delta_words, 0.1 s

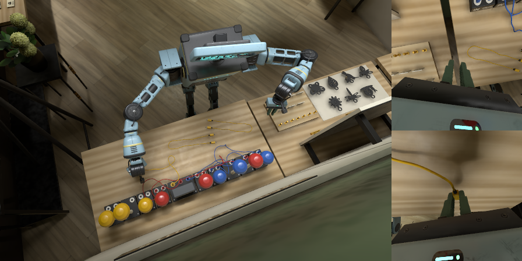R -313 1362 277, -26 91 34, -80 0 -60, 13. L 524 1204 573, 0 98 -19, -100 0 3, 16. Base. Camera 2208, 4 94 35, 100 -5 0

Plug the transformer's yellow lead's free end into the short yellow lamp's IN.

R right 5 up 28 near 11 tipnear 10 cw 2 tipright 8 close 13 L right 0 B500500500
